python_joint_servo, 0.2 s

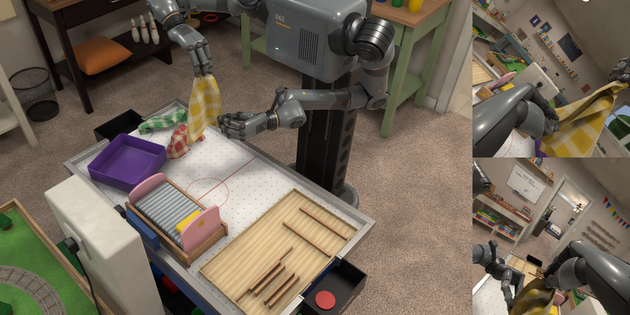R joints 50 74 -21 126 122 -61 -17, 457 -67 409, 0 35 -94, 18 92 34, 0, tips 15 40 125, 24 54 126, 6 54 125, -13 47 121. L joints -31 1 -42 132 1 -17 72, 443 -27 240, 40 -91 0, -91 -40 -1, 0, tips 16 -37 124, 24 -50 125, 6 -48 125, -13 -48 121. Torso joints 630. Base. Camera 1134 753 1070, -50 -52 -69, -70 72 -4
right.servo_j([0.869, 1.294, -0.360, 2.201, 2.126, -1.056, -0.297])
right.gripper.move(0.000)
right.move_thumb(0.015, 0.040, 0.125)
right.move_index(0.024, 0.054, 0.126)
right.move_middle(0.006, 0.054, 0.125)
right.move_ring(-0.013, 0.047, 0.121)
left.servo_j([-0.542, 0.022, -0.728, 2.309, 0.017, -0.296, 1.261])
left.gripper.move(0.000)
left.move_thumb(0.016, -0.037, 0.124)
left.move_index(0.024, -0.050, 0.125)
left.move_middle(0.006, -0.048, 0.125)
left.move_ring(-0.013, -0.048, 0.121)
torso.move(0.630)
base.move(0.000, 0.000, 0.000)

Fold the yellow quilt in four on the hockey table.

right.servo_j([0.871, 1.293, -0.363, 2.201, 2.124, -1.057, -0.295])
right.move_thumb(0.020, 0.070, 0.113)
right.move_index(0.023, 0.036, 0.119)
right.move_middle(0.006, 0.045, 0.121)
left.servo_j([-0.505, 0.064, -0.706, 2.336, 0.040, -0.348, 1.276])
left.move_thumb(0.020, -0.063, 0.113)
left.move_index(0.023, -0.035, 0.118)
left.move_middle(0.006, -0.040, 0.121)
left.move_ring(-0.013, -0.047, 0.121)
